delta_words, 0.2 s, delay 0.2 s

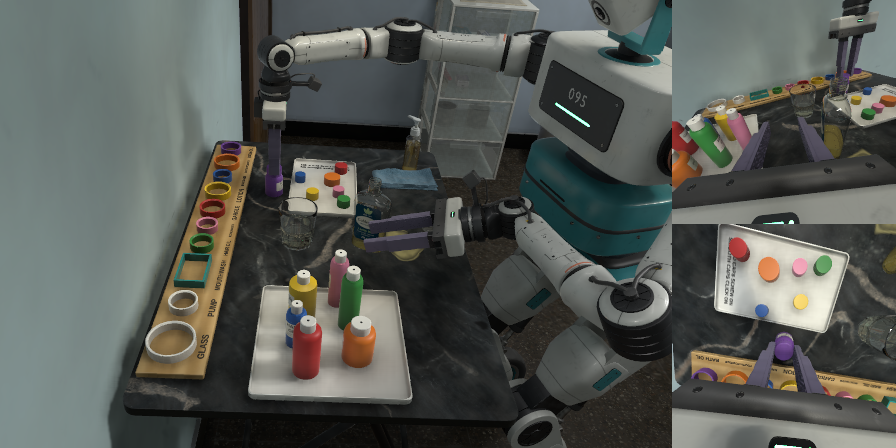R -98 634 1151, 0 100 0, 5 0 -100, 33. L 113 616 867, -92 34 18, 20 1 98, 51. Base. Camera 710, 4 56 82, 100 -7 0

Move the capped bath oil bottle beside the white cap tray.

R down 1 open 15 L right 0 tipaway 0 B500500500
